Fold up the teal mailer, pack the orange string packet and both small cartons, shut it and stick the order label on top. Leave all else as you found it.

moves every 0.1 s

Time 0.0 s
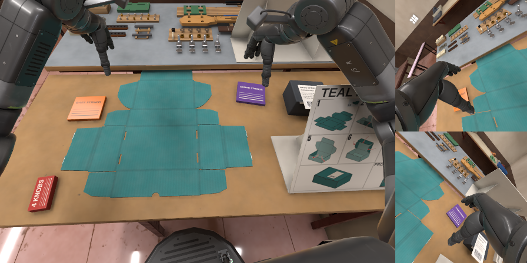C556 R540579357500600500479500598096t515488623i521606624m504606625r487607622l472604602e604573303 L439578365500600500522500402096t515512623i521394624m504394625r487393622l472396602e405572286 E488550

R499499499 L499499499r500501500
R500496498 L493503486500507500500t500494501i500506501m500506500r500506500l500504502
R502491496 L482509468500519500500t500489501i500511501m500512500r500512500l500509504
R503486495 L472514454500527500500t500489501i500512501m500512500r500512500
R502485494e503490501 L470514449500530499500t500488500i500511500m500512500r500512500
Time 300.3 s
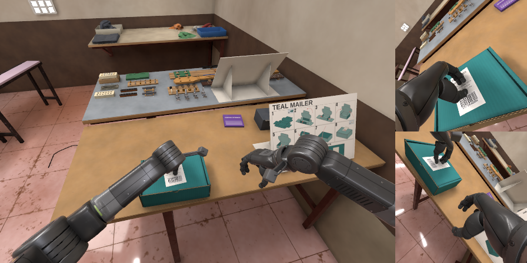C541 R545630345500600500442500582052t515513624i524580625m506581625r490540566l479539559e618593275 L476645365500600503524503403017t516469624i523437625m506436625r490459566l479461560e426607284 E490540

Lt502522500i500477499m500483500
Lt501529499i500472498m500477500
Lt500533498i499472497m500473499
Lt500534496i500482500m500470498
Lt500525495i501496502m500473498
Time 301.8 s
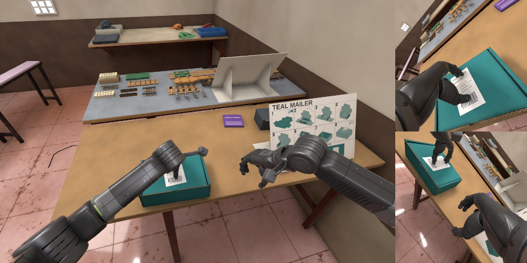C541 R544630345500600500442500582052t515513624i524580625m506581625r490540566l479539559e617593276 L476644365500600503524503403058t515484626i523414627m506408626r490460562l479461556e426607284 E490540

Lt500509500i500494499m500499499r500500497l500500498
Lt500511499i500494499m500497499l500500498
L499506498500500501500t500512500i500495500m500496500r499499498l500499498
Lt499516498i501497499r500500504l500500504
Lt499520497i500495499m500495500
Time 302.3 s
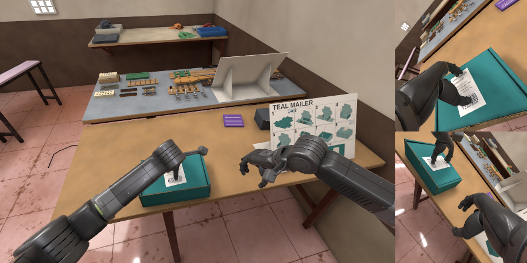C541 R544630344500600500442500582052t515513624i524580625m506581625r490540566l479539559e617593275 L476645365499600502525503403073t515494626i523406626m506406625r490459560l479460554e426607284 E490540

Lt500517497m500495500
Lt500506499m500495500r500500502l500500502
Lt500498501m500495501r500500502l500500502
Lt500496501
Lr499500502
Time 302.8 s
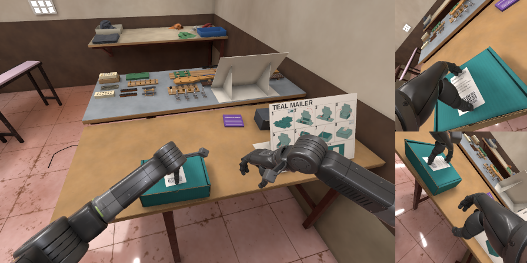C541 R544630345500600500442500582052t515513624i524580625m506581625r490540566l479539559e617593276 L476645365499600504525504403089t515507624i523402625m506404625r491460565l479461559e426607284 E490540

Rt500497500i500503500m500502500 L498501500t500501500i500498500m501492500
Rt500491500i500509500m500508500 L497483500t500507499i500495500m501485500r500500501
Rt500486500i500514500m500513500 L495465498m501485500
Rt500483500i500516500m500516500 L483460488499505499500i500495499m500495500
Rt500483499i500516499m500517500 L468471476499509500500m500503500
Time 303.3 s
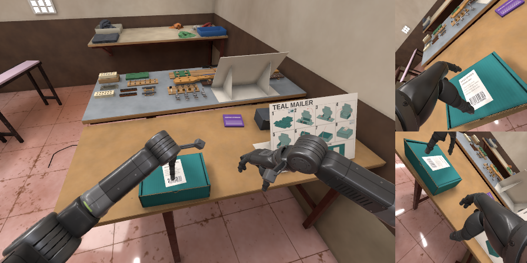C541 R544630344500600500442500582086t515496625i524598625m506597625r490540566l479539559e617593275 L471633361499600503521503402096t515512623i523395625m507389625r490460566l479461559e422605284 E490540

Rt500488498i500511499m500512500 L455485468499511500500m499505500e447500477
L451494465499512499500e444500469
L449498464499512500500e444497462
L450499464499512500500
L451499464499513500500
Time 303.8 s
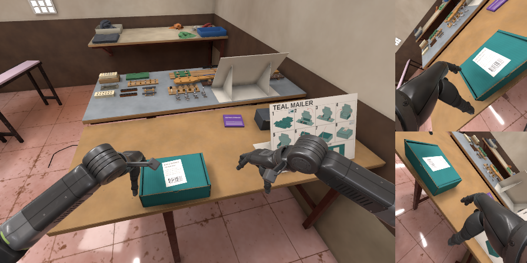C541 R545630345500600500442500582096t515487623i524606624m506606625r490540566l479539559e618593275 L447631344500600502500502400096t515512623i523394624m506393625r490460566l479461559e395604268 E490540

L450499464499513500500
L450498464499512500500
L450498465499512500500
L450498464498512500500
L453498467499511499500
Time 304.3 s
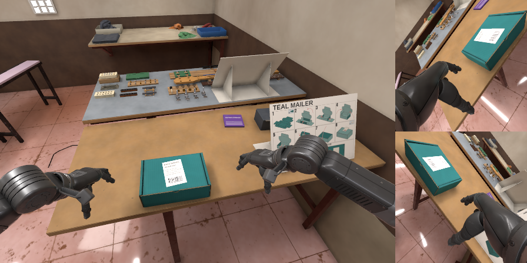C541 R545630345500600500442500582096t515487623i524606624m506606625r490540566l479539559e618593275 L422630326499600500478500402096t515512623i523394624m506393625r490460566l479461559e372592241 E490540

L471499479499507499500
hold
L500500500
hold
hold
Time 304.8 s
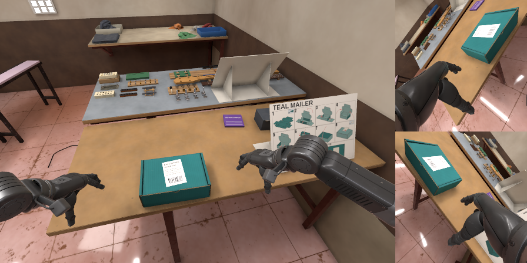C541 R545630345500600500442500582096t515487623i524606624m506606625r490540566l479539559e618593275 L417630322500600500474500403096t515512623i523394624m506393625r490460566l479461559e367585233 E490540

hold
hold
L499500500
hold
hold
hold
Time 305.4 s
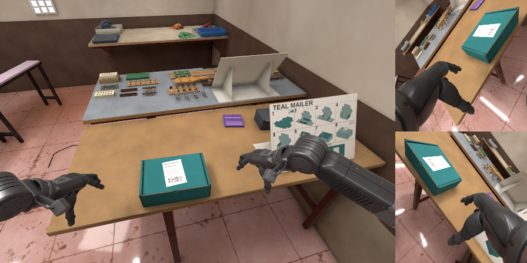C541 R545630345500600500442500582096t515487623i524606624m506606625r490540566l479539559e618593275 L417630322500600500474500403096t515512623i523394624m506393625r490460566l479461559e368585233 E490540

hold
hold
hold
hold
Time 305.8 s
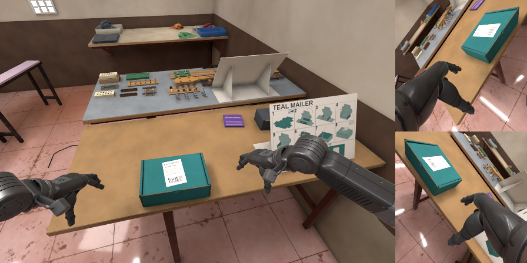C541 R545630345500600500442500582096t515487623i524606624m506606625r490540566l479539559e618593275 L417630322500600500474500403096t515512623i523394624m506393625r490460566l479461559e368585233 E490540

hold
hold
hold
hold
hold
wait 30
done
